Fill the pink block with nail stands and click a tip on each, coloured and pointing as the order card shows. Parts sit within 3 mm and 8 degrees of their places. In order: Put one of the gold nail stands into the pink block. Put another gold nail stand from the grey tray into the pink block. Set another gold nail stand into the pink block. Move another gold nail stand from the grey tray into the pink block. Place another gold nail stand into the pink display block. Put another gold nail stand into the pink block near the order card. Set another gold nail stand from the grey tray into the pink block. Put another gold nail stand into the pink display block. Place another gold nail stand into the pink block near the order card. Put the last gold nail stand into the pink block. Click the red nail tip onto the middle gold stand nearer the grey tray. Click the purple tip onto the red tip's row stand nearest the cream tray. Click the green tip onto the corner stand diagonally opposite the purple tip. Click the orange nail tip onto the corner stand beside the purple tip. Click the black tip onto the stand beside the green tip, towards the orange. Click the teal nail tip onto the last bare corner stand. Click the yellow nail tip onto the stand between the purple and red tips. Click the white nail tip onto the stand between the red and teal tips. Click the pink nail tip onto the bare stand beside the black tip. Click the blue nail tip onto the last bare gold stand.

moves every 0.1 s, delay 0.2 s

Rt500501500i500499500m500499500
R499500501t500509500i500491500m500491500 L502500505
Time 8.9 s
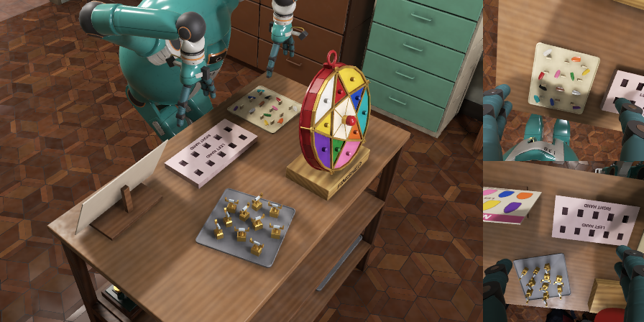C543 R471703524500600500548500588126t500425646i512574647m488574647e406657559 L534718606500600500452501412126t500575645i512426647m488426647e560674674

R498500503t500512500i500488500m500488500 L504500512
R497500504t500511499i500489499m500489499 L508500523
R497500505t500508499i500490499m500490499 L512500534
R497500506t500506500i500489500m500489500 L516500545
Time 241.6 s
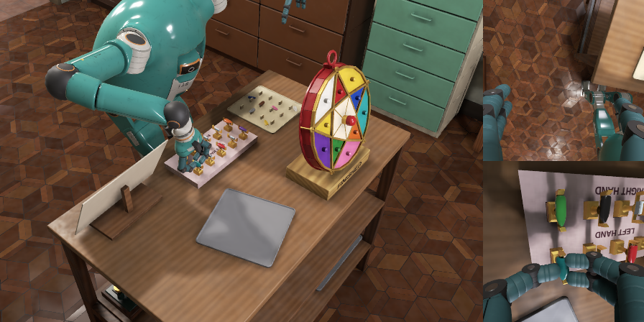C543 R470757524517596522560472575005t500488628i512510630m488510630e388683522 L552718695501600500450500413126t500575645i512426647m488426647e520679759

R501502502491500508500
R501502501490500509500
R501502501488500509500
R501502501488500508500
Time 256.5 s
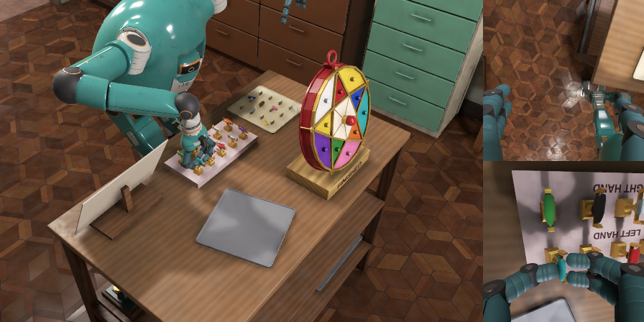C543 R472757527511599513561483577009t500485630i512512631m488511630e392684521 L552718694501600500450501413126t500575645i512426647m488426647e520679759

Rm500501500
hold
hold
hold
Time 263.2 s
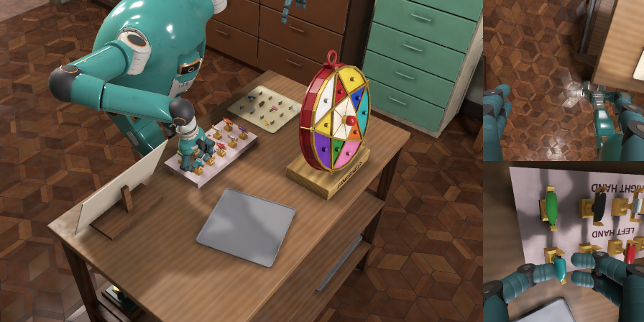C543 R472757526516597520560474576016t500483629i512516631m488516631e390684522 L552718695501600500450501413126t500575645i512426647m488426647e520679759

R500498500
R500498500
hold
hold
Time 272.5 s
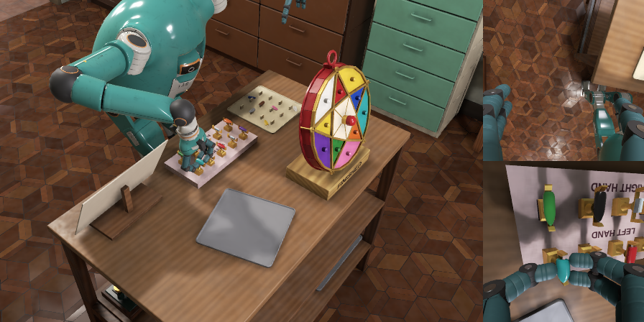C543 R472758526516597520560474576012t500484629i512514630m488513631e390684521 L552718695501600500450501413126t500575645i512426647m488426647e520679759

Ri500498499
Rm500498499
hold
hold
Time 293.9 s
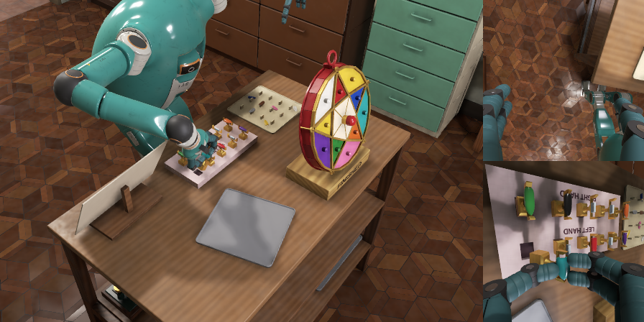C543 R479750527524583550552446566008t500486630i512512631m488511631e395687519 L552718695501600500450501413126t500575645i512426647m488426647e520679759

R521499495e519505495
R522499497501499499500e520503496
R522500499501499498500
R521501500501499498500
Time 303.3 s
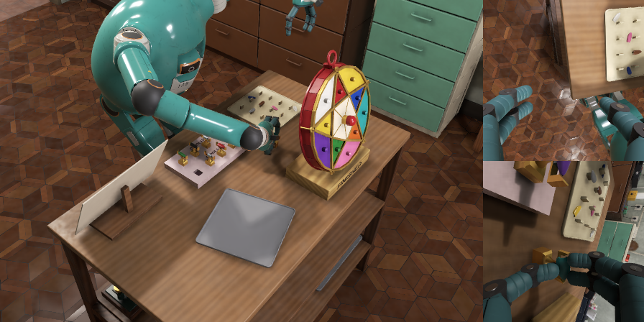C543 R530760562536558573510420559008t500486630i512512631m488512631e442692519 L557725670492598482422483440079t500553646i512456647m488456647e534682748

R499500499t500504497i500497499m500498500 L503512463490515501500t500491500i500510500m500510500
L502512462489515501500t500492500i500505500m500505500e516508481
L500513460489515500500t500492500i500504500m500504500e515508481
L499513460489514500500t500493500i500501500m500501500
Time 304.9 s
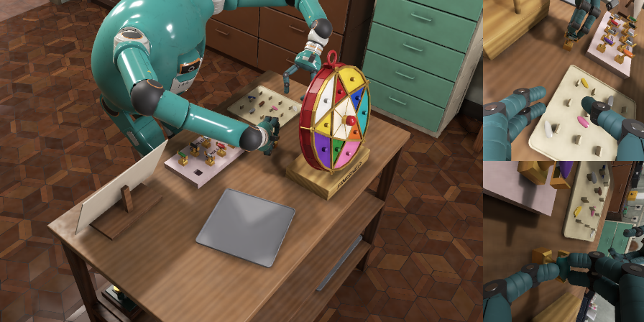C543 R529760561535558573510420559008t500487630i512513631m488512631e442692519 L548748600462568438408476530044t500531645i512470646m488470646e555711710

L489512470489505497500
L489511472489504497500
L489511474490504498500e498517484
L489510476491503498500
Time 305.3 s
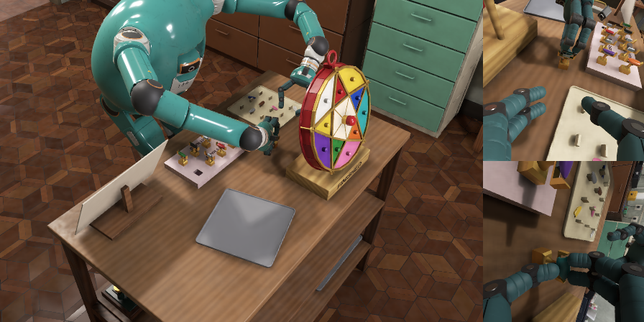C543 R529760561535558573510420559008t500487630i512513631m488512631e442692519 L543754585458557429410487542044t500531645i512470646m488470646e554721701

L490509478491502497500
L490509480492502497500
L491508482493502498500
L492507484494501498500
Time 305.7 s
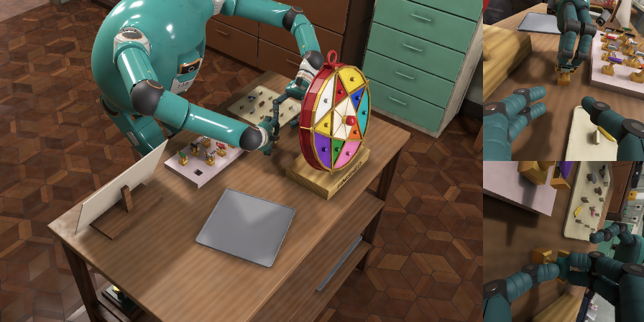C543 R529760561535558573510420559008t500487630i512512631m488512631e441692519 L538757577457550425412495547044t500531645i512470646m488470646e553728695

L493506487495501498500
L496504493
L499502498499500500500
hold
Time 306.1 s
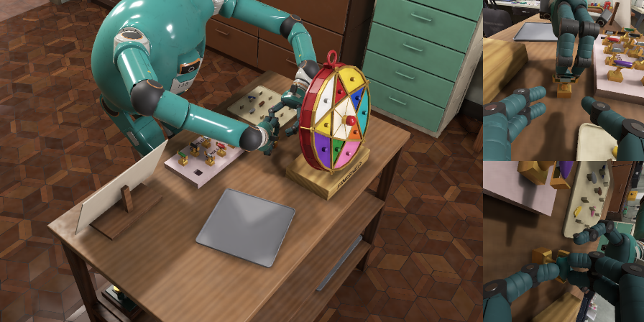C543 R529760561535558573510420559008t500487630i512512631m488512631e441692519 L535760571457546422412500548044t500531645i512470646m488470646e551732691

hold
L498501498500499500500
L495503496500498500500
L493505492500498500500
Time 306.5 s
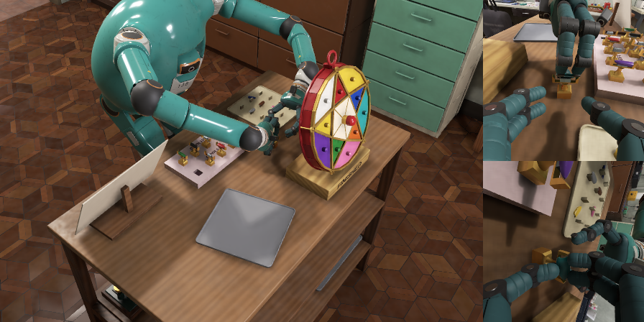C543 R529760561535558573510420559008t500487630i512513631m488512631e441692519 L535760571458545422412500548044t500531645i512470646m488470646e551733691

L493507489
L494507488
L495506489
L496505491
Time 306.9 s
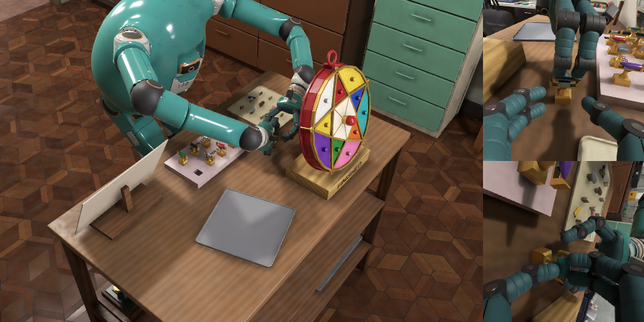C543 R529760561535558573510420559008t500487630i512513631m488512631e441692519 L532763566459545421411500546044t500531645i512470646m488470646e550734687

L497504493
L498503495
L498502497
hold
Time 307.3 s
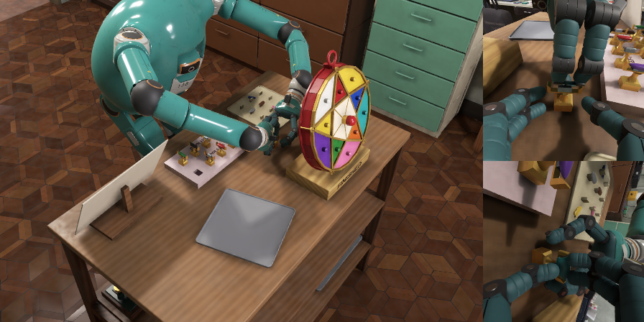C543 R529760561535558573510420559008t500487630i512513631m488512631e441692519 L531765563459545421411500546044t500531645i512470646m488470646e549735684

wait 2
Lt500496500i500504500m500504500
hold
Lt500496500i500504500m500504500
Lt500496500i500504500m500504500
Lt500496500i500504500m500504500
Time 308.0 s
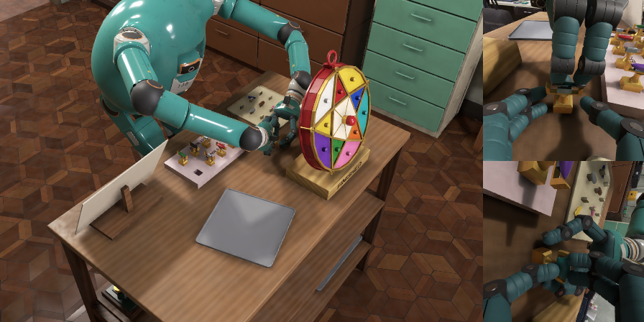C543 R529760561535558573510420559008t500487630i512513631m488512631e441692519 L531765563459545421411500546038t500528645i512473646m488473646e549735684

Lt500496500i500504500m500504500
Lt500496500i500504500m500504500
Lt500496500i500504500m500504500
Lt500496500i500504500m500504500
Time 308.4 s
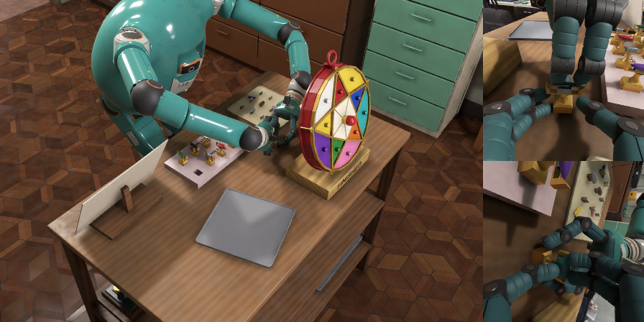C543 R529760561535558573510420559008t500487630i512513631m488512631e441692519 L531765563459545421411500546029t500523645i512478646m488478646e549735684

Lt500496500i500504500m500504500
Lt500496500i500504500m500504500
Lt500501500i500505500m500499500
Li500505500
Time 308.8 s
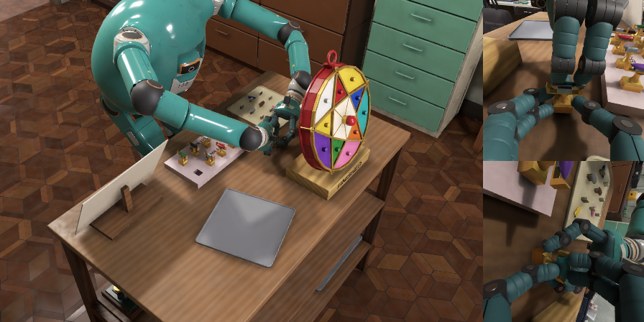C543 R529760561535558573510420559008t500487630i512513631m488512631e441692519 L531765563459545421411500546021t500519646i512482647m488481647e549735684

Li500505500
Li500506500
Li500506499
Li500507499
Rt500503499i500496498m500497499 Li500502499
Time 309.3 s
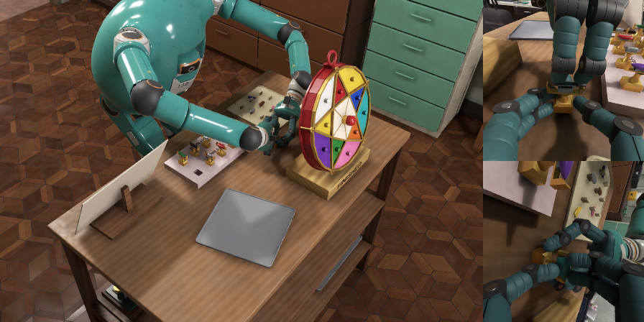C543 R529760561535558573510420559008t500487629i512513631m488512631e441692519 L531765563459545421411500546021t500521645i512486647m488480647e549735684

Lt500496499i500505498m500503499
Lt500492497i500508496m500506498
Lt500489496i500510496m500508497
Lt500491497m500508498
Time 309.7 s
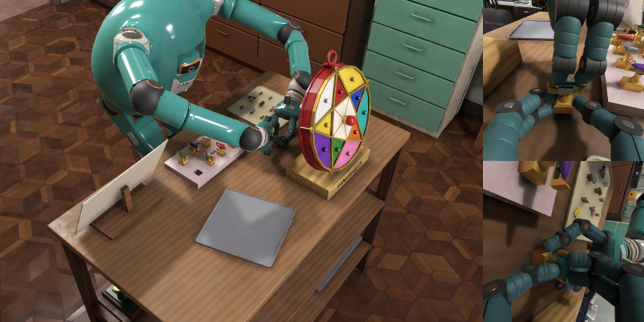C543 R529760561535558573510420559008t500487630i512512631m488512631e441692519 L531765563459545421411500546018t500519645i512488647m488481646e549735684

hold
hold
Rt500503498
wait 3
R500499500
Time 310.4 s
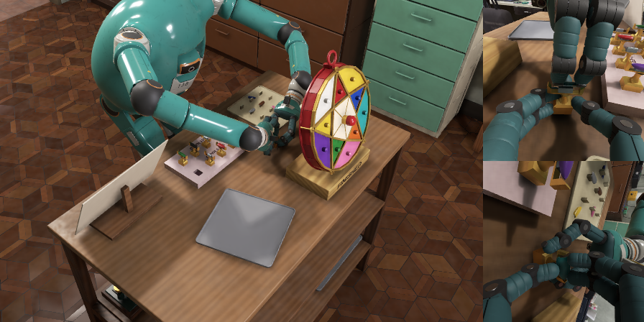C543 R529760561535558573510420559008t500487630i512512631m488512631e441692519 L531765563459545421411500546016t500518645i512489646m488481646e549735684

hold
R500498500
hold
R500498500
R500498500
R500497500 Li500506498
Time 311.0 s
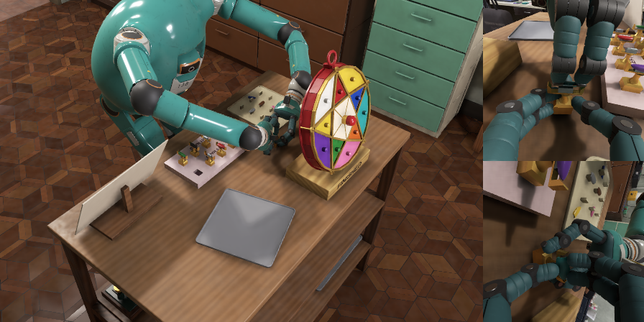C543 R529759561535558573510420559008t500486630i512512631m488511631e441692519 L531764563459545421411500546016t500518645i512489646m488481646e549735684

R500497500 L500501500t500491497i500507498
R500497500
R500497500
R500497500 Li500506498m500508497
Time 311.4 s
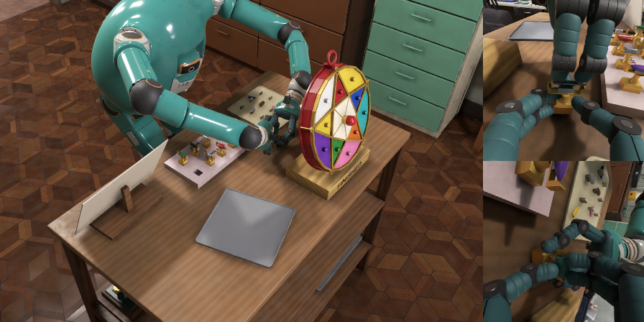C543 R529758561536558573510420559008t500485630i512511631m488510631e441691519 L531764563459545421411500546016t500518645i512489646m488481646e549735684

R500498501
Lt500494498i500503499m500505498
R499500500 Lm500505499
hold
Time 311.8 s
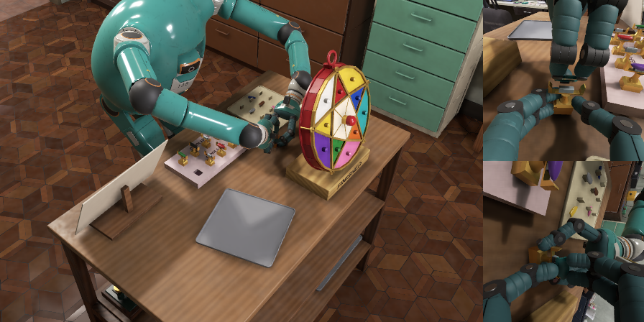C543 R529757561536558573510420559008t500486630i512511631m488511631e441691519 L530765563459545421411500546016t500519645i512490646m488482646e549735684

hold
hold
Lt500497499i500502499m500503499
Lt500499500i500501500m500500499
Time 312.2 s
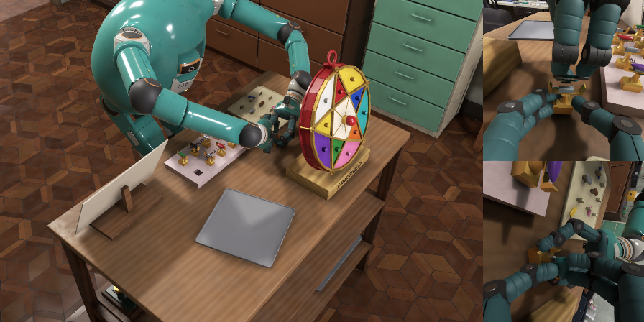C543 R529757561536558573510420559008t500486630i512511631m488511631e440691519 L530765563459545421411500546016t500519645i512490646m488481646e549735684

Lt500501500i500498500m500498500
Lt500503500i500497500m500497500
Lt500504500i500495500m500496501
Lt500508500i500486500m500492500
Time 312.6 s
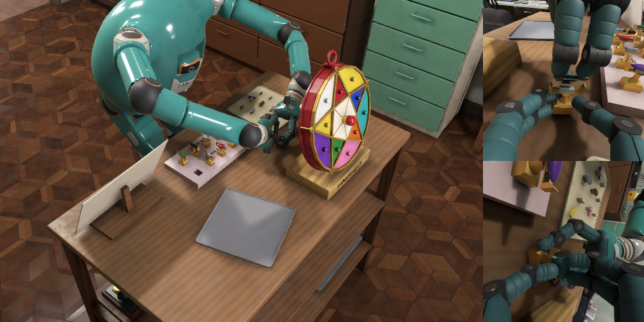C543 R529757561536558573510420559008t500486630i512511631m488511631e441691519 L531765563459545421411500546020t500521645i512488646m488479646e549735684

Lt500515500i500473500m500484500
Lt500515500i500473499m500485500
Lt500510500i500485500m500490500
Li500496500
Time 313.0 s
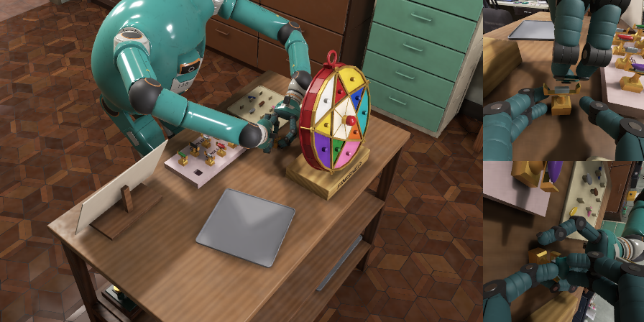C543 R529757561535558573510420559008t500486630i512511631m488511631e441691519 L531765563459545421411500546051t500534645i512466646m488466646e549735684

hold
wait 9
R500499499 L500499501
R499498498 L501498503
R498497497499500500500 L503497506
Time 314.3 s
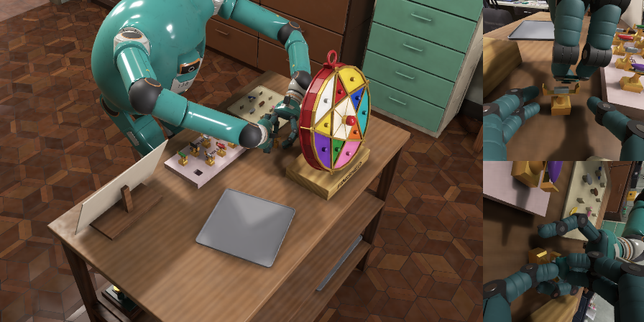C543 R529757561535558573510420559008t500486630i512511631m488511631e440691519 L531764564459545421411500546059t500539645i512462646m488462646e549735684

R497497495498500501500 L504495509
R496496493496501502500 L506493511
R494495491493502504500 L508493513
R492496490490502506500 L508492516501501501500
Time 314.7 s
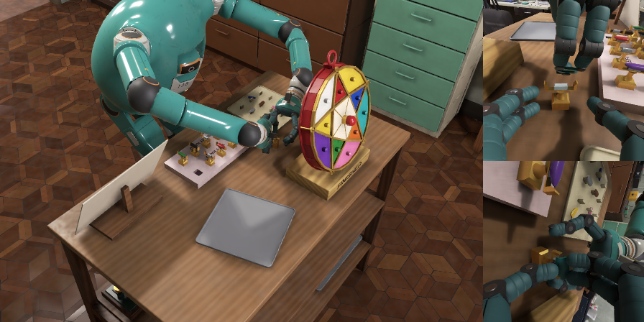C543 R527755558535562570512423562008t500486630i512511631m488511631e439689519 L533762568459545421411500546059t500539645i512462646m488462646e550734688

R491496489488503507500 L511490519503502501500
R489497488486504509500 L515487524507500502500
R488499487483504511500 L518484532512498504500e509471521
R489501487481504512500 L519483539515496504500
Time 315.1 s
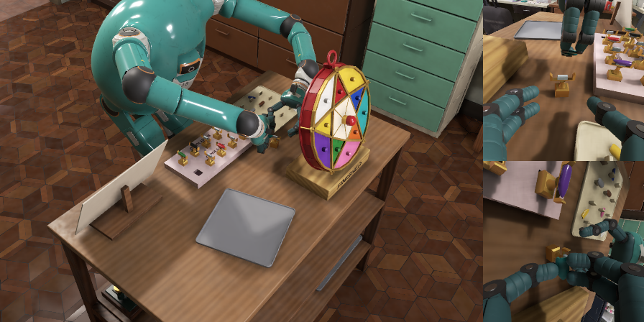C543 R523754554531576558523435573008t500486630i512511631m488511631e437680521 L538758575458549424412496547060t500539645i512462646m488462646e552730694

R489502488481504512500 L518482542516494504500
R489504488481505512500e506483509 L517482545517492504500
R489507488481505512500e509491507 L517481549518491504500
R490510489482504511500e512494507 L517479553519489504500
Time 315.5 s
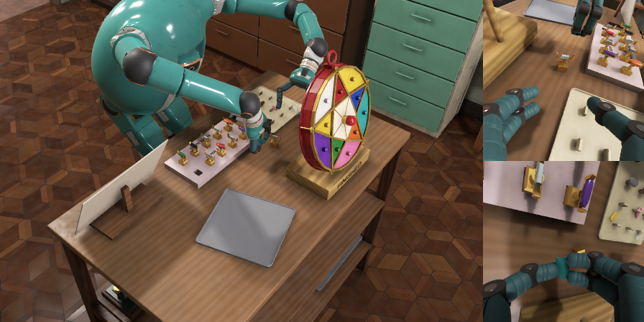C543 R517756547517594529539467586008t500486630i512511631m488511631e439670525 L547750597462566435408479533060t500539645i512462646m488462646e555715706

R492512491484504509500e514498506 L516478556520487503500
R494513494487504508500e514502505 L514478560520485503500
R496514496489503507500e514503505 L511478562520483503500
R498513497492502505500 L509477563520481502500
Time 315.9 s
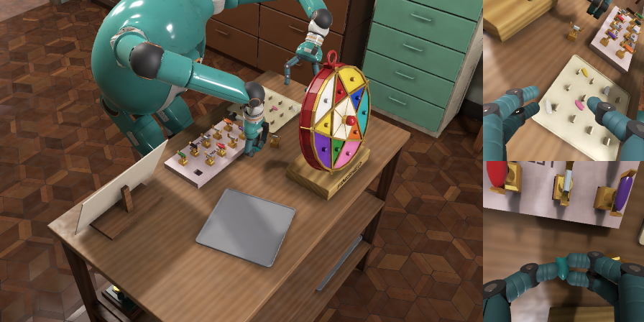C543 R514760543505600509546490588008t500486630i512511631m488511631e444669527 L554742619470580447405470509060t500539645i512462646m488462646e552699722

R499512499495501502500 L507476564520479501500
R498511499498500501500 L504478564520478500500
R499510499 L501479564519477500500
R500509499 L498480561517477499500
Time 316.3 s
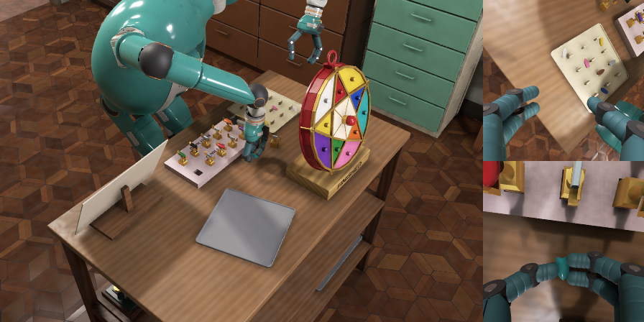C543 R513766542500600500548500588008t500486630i512511631m488511631e449670529 L557731651485594468410473464060t500539645i512462646m488462646e543687738

R500508500 L495481558516477499500
R500505500 L493482555515477499500
R500504500 L492484550513479498500
R500503500 L492487543511481498500
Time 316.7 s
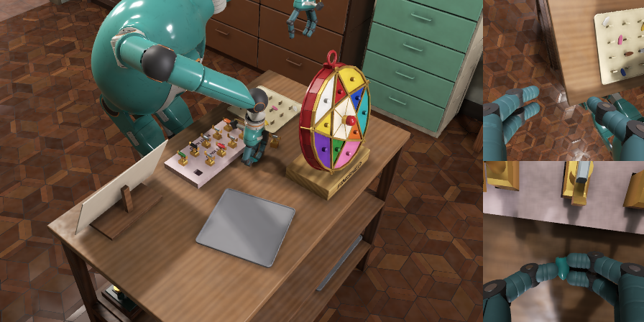C543 R513769542500600500548500588008t500486630i512511631m488511631e450672529 L556724674494599484426485434060t500539645i512462646m488462646e531681751

R500502500 L492490535509484498500
L493492526507488499500
R500501500 L495495517504491500500
L497497511503493500500
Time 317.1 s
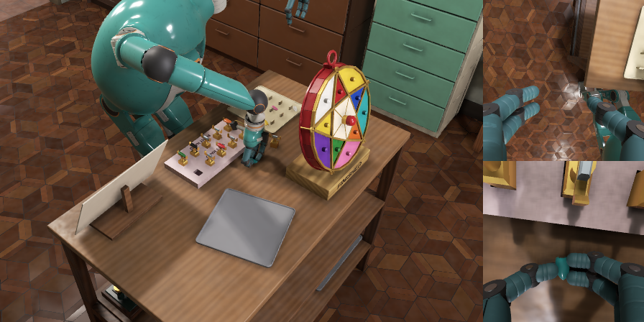C543 R513770542500600500548500588008t500486630i512511631m488511631e450672529 L553719691500600497445497417060t500539645i512462646m488462646e522679758

L498498507502495500500
L499499504
hold
hold
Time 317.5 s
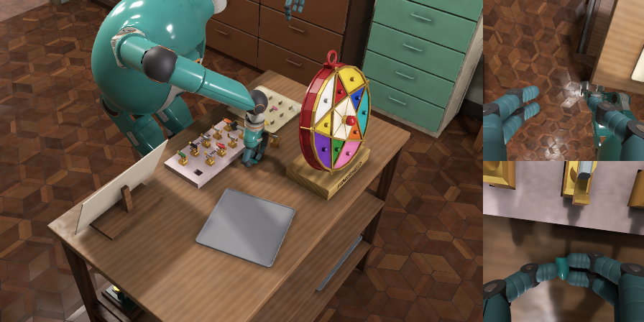C543 R513770542500600500548500588008t500486630i512511631m488511631e450672529 L552718695500600500451500413060t500539645i512462646m488462646e520679759

hold
Rt500502498i500499499m500500499
Rt500500499i500499500m500499500
Rt500498500i500501500m500501500
Rt500497500i500503500m500503500
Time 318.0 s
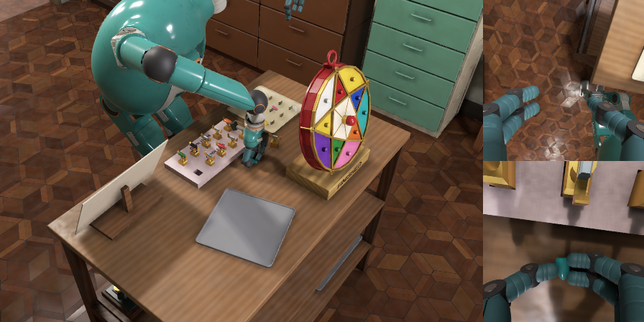C543 R513770542500600500548500588009t500486630i512512631m488511631e450672529 L552718694500600500451500413060t500539645i512462646m488462646e520679759

Rt500496500i500505500m500505500
Rt500493500i500509500m500510500
Rt500495500m500508500
hold
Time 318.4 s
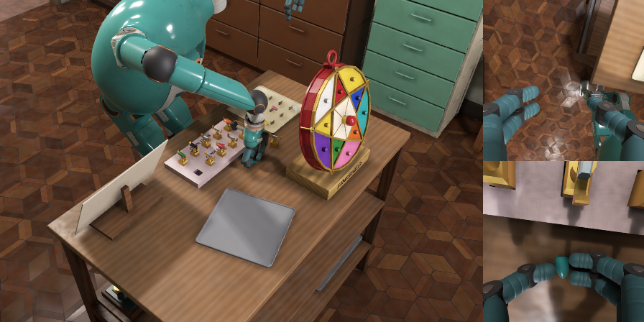C543 R513770542500600500548500588021t500480630i512518631m488518631e450672529 L552718694500600500451500413060t500539645i512462646m488462646e520679759

hold
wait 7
R500499500
R500496500
R500492500
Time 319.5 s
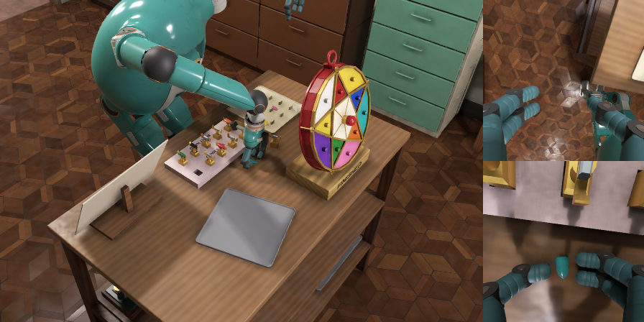C543 R513770542500600500548500588026t500478630i512521631m488521631e450672529 L552718694500600500451500413060t500539645i512462646m488462646e520679759

R500488500
R500484500
R500479500
R500475500
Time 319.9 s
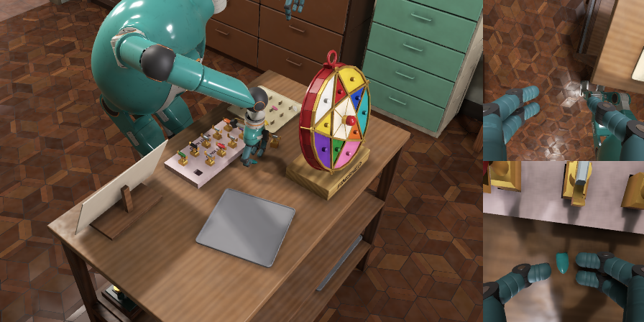C543 R513766542500600500548500588026t500478630i512521631m488521631e448670529 L552718694500600500451500413060t500539645i512462646m488462646e520679759

R500473500
R500474500e492494499
R500477500e493497498
R500484500e496498499
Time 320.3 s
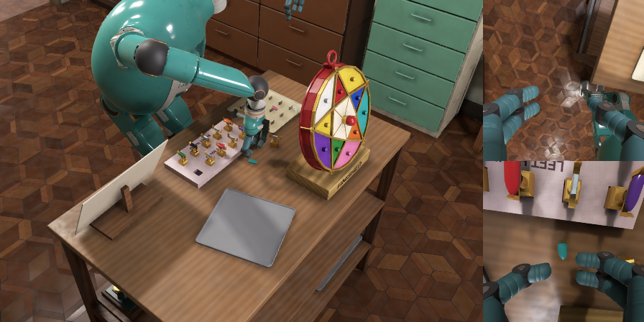C543 R513754542500600500548500588026t500478630i512521631m488521631e444667529 L552718694500600500451500413060t500539645i512462646m488462646e520678759

R500490500
R500494500
R500497500
hold
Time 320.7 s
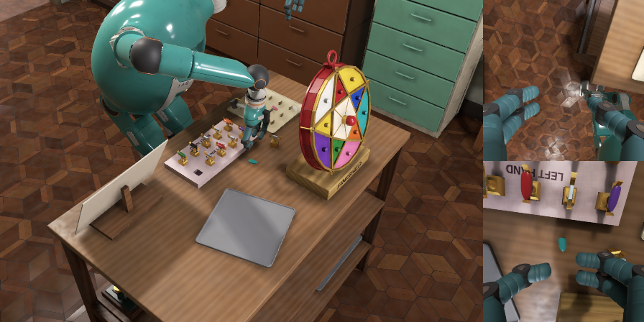C543 R513748542500600500548500588026t500478630i512521631m488521631e443666528 L552718694500600500451500413060t500539645i512462646m488462646e520678759

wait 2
Rt500498502i500502502m500502502
Rt500487511i500513510m500513510
Rt500471517i500532517m500532517
Rt500455513i500540513m500540513
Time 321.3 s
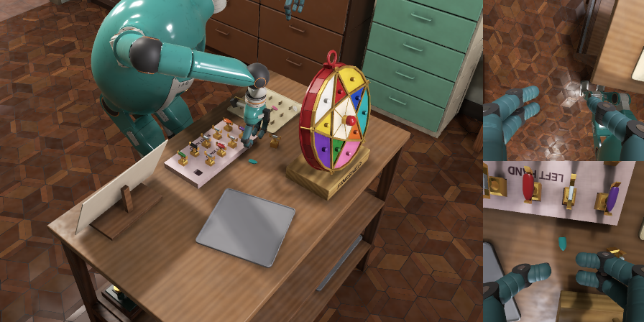C543 R513748542500600500548500588034t500474634i512525635m488525635e443666528 L552718694500600500451500413060t500539645i512462646m488462646e520678759

Rt500465505i500534505m500534505
Rt500476499i500520500
Rt500490498i500512498m500513498
Rm500507499
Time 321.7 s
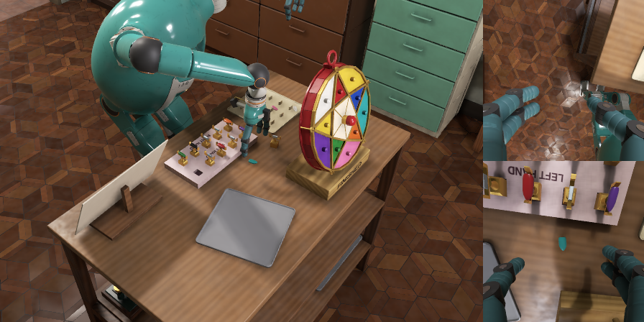C543 R513748542500600500548500588121t500429647i512568648m488567648e443666528 L552718694500600500451500413060t500539645i512462646m488462646e520678759

hold
Rt500508500i500492500m500490500
R501500501t500512500i500488500m500488500
R502501502t500511500i500488500m500489500
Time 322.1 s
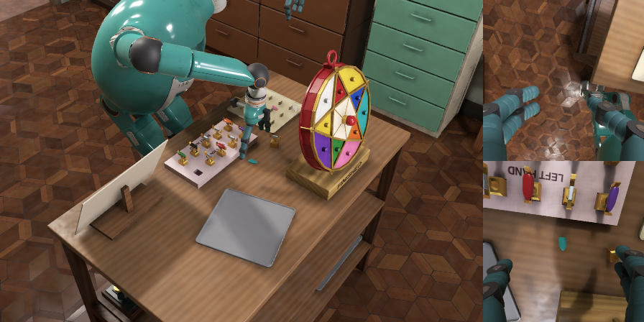C543 R513748542500600500548500588126t500428646i512571647m488571647e443666528 L552718694500600500451500413060t500539645i512462646m488462646e520678759

R502501503t500508499i500489499m500489499
R502501503t500506500i500489500m500489500
R503500503500499500500t500506500i500488500m500488500
R503500503t500506500i500488500m500488500
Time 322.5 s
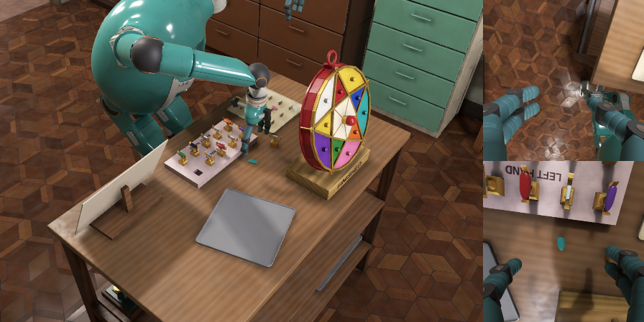C543 R514749543500600500548500588100t500440646i512557647m488557647e444666529 L552718694500600500451500413060t500539645i512462646m488462646e520678759

R503501503t500507500i500488500m500488500
R503501504t500508500i500488500m500488500
R503501504t500509500i500488500m500488500
R504501504500499500500t500509500i500488500m500488500
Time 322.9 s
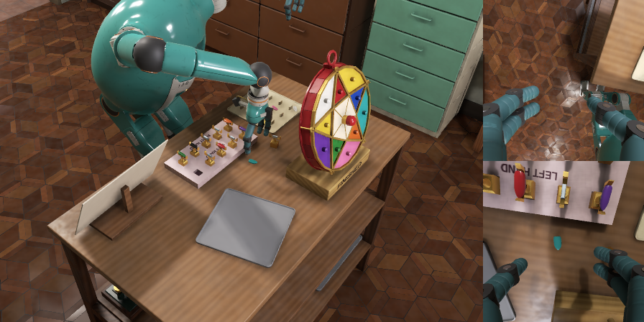C543 R515749544500600500547500588075t500449646i512540647m488541647e446666530 L552718694500600500451500413060t500539645i512462646m488462646e520678759

R504502505t500509500i500488500m500488500
R504502505t500509500i500488500m500488500
R505501505t500511500i500488500m500488500
R505501505500499500500t500512500i500495500m500493500
